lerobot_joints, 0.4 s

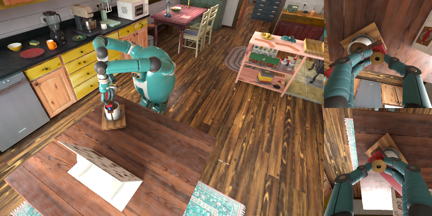R joints 122 27 -79 68 116 -96 -44, 448 57 1167, 1 1 -100, -37 93 0, 23, tips 0 -20 144, 12 20 146, -12 20 146. L joints 125 53 -108 63 -54 91 58, 548 219 1167, 0 0 -100, 88 48 0, 23, tips 0 21 145, 12 -19 146, -12 -20 146. Torso joints 487. Base. Camera 918 1054 1898, -53 -52 -67, -72 70 3
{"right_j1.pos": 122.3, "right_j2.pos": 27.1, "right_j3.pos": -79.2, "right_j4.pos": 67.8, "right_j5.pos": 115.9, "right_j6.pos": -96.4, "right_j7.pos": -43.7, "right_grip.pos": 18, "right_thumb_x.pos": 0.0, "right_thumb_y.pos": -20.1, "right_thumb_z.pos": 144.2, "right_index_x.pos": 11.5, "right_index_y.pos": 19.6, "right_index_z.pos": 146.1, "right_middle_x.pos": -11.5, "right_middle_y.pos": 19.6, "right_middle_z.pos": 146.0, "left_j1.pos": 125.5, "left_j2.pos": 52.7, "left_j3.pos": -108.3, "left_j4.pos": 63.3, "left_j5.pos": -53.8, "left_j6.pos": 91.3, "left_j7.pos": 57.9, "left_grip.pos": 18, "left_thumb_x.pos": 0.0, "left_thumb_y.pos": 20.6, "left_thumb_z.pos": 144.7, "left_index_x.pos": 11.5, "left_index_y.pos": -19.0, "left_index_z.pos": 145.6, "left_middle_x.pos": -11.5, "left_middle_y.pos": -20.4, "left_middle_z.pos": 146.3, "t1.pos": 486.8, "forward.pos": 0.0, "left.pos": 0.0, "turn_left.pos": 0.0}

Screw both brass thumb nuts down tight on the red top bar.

{"right_j1.pos": 126.7, "right_j2.pos": 27.7, "right_j3.pos": -87.0, "right_j4.pos": 67.8, "right_j5.pos": 122.8, "right_j6.pos": -92.1, "right_j7.pos": 7.9, "right_grip.pos": 6, "right_thumb_x.pos": 0.0, "right_thumb_y.pos": 3.5, "right_thumb_z.pos": 133.6, "right_index_x.pos": 11.5, "right_index_y.pos": -0.1, "right_index_z.pos": 138.3, "right_middle_x.pos": -11.5, "right_middle_y.pos": 0.7, "right_middle_z.pos": 138.7, "left_j1.pos": 122.0, "left_j2.pos": 53.5, "left_j3.pos": -100.7, "left_j4.pos": 63.4, "left_j5.pos": -58.5, "left_j6.pos": 94.3, "left_j7.pos": 5.9, "left_grip.pos": 7, "left_thumb_x.pos": 0.0, "left_thumb_y.pos": -1.9, "left_thumb_z.pos": 134.7, "left_index_x.pos": 11.5, "left_index_y.pos": -3.7, "left_index_z.pos": 139.7, "left_middle_x.pos": -11.5, "left_middle_y.pos": -1.4, "left_middle_z.pos": 139.3, "t1.pos": 486.6, "forward.pos": 0.0, "left.pos": 0.1, "turn_left.pos": 0.0}
